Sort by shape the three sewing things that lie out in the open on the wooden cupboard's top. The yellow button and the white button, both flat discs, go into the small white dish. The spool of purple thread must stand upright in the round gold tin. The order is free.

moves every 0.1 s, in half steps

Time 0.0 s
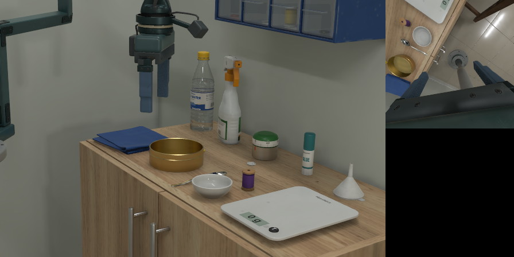C517 R484576540500600500480500402110

R500500500500500500460
R506506504500498500460
R517514511500496500460
R534528521500488500500
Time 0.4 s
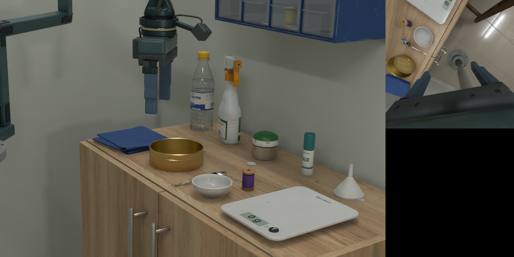C517 R486578541500600500482500402087

R551542532500476500460
R565552539500466500474
R571556543500460500500
R571558545500460500500
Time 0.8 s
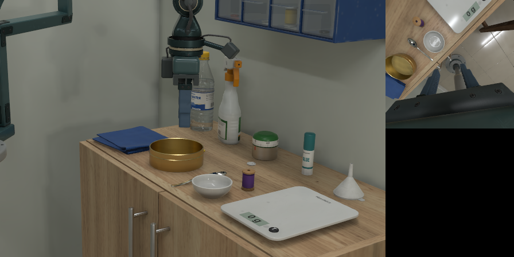C517 R500589549499600500507500400051

R571558545501460497500
R571558545501460497500
R573560544500460500500
R571558545500460500500
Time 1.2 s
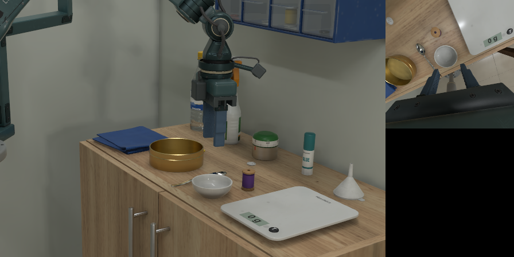C517 R515601558499600500534500406051

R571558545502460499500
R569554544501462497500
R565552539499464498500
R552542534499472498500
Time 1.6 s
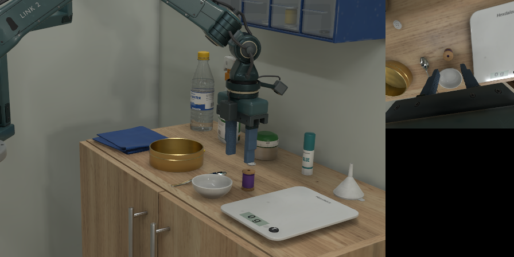C517 R528612567500600500558500419051

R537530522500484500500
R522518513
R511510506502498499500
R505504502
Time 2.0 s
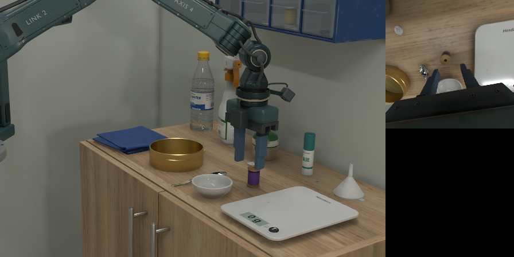C517 R532616570500600500562500422051

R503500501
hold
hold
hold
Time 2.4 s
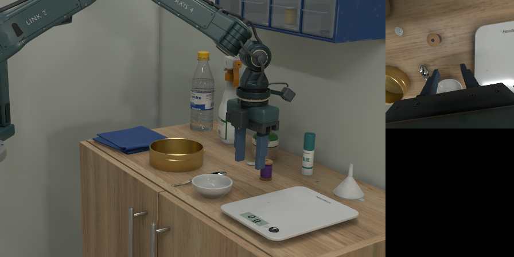C517 R533616570500600500562500422051

hold
hold
R506498510
R514494525502500495500
R525492542508500488500
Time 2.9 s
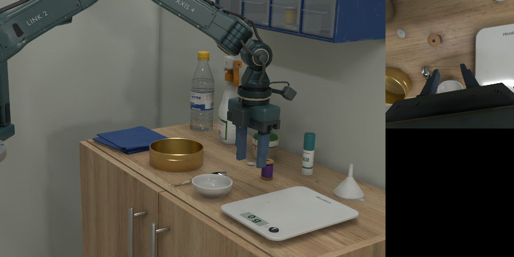C517 R534615572501600501562500422051

R532492548514500482500
R529498542512500487500
R522500530508500493500
R513502516503500497500
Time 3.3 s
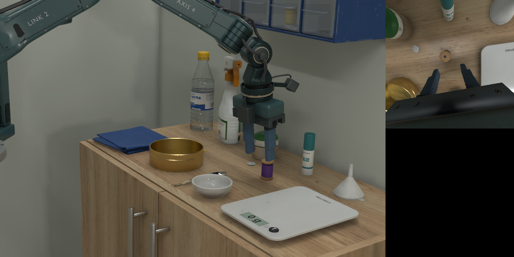C517 R539614580510599508562500422051

R507500508
hold
hold
hold
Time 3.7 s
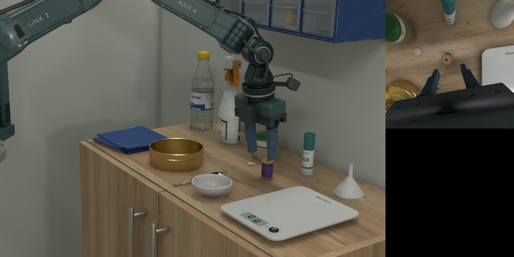C517 R540614582511599509562500422051

R507504508
R514508518
R518524525
R519540522
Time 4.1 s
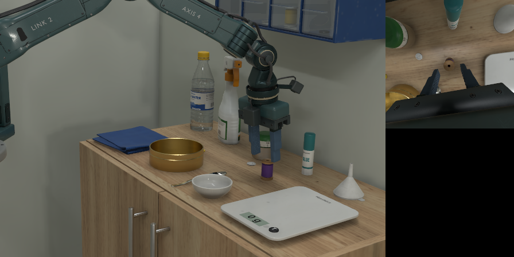C517 R543618585511599509562500422051

R517552515
R510550509
R504542505
R503528503
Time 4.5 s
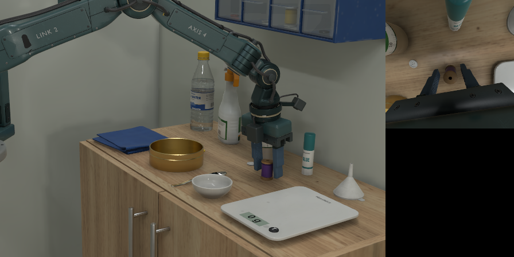C517 R545627587511599509562500422051

R503514501
hold
R500502500
hold
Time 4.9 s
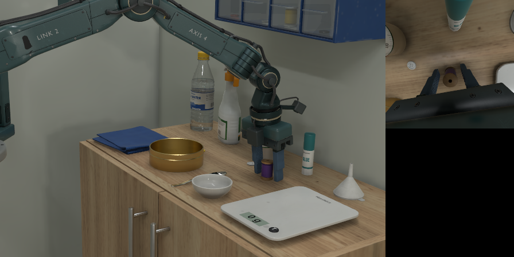C517 R545628587511599509562500422051

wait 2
R500500500500500500460
R500500500500500500460
R500500500500500500460
R500500500500500500460
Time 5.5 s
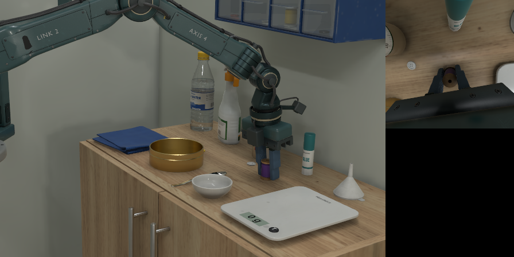C517 R545628587511599509562500422027

hold
hold
R500490500
R498476501
R486456508
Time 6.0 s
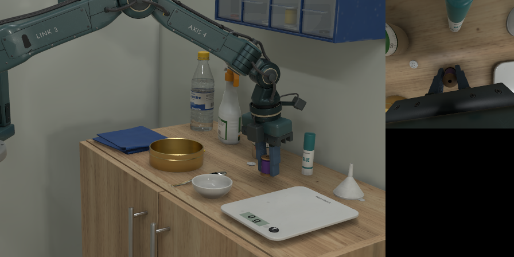C517 R545625587511599509562500422027

R462440519
R437434531
R415444540
R401462543
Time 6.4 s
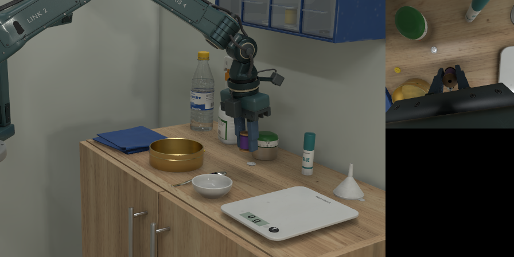C517 R531613594511599509562500422027

R395474543
R393486544
R391496545
R398506540
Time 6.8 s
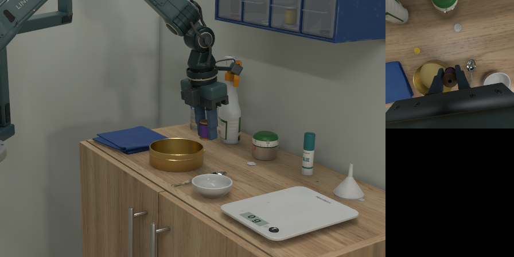C517 R509611603511599509562500422027

R409514536
R425518529
R450516520
R471510513
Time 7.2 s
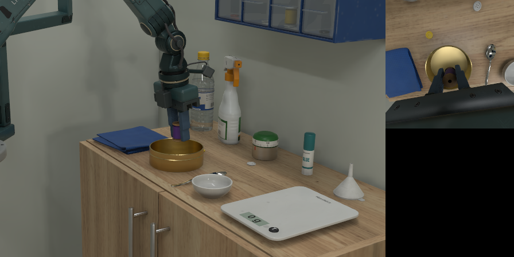C517 R495614608511599509562500422027

R486506508
hold
hold
R500500500
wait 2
R500514500
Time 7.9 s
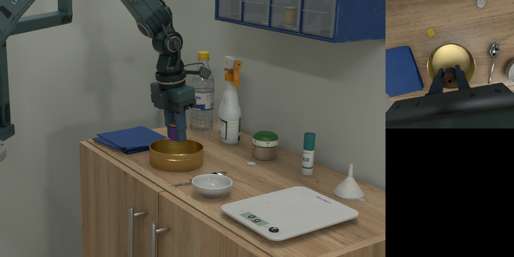C517 R494615609511599509562500422027

R500528500
R500546500
R500552500
R500546500
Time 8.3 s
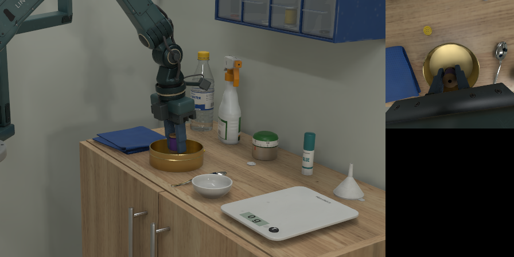C517 R494623609511599509562500422027

R500532500
R500516500
R500506500
R500502500
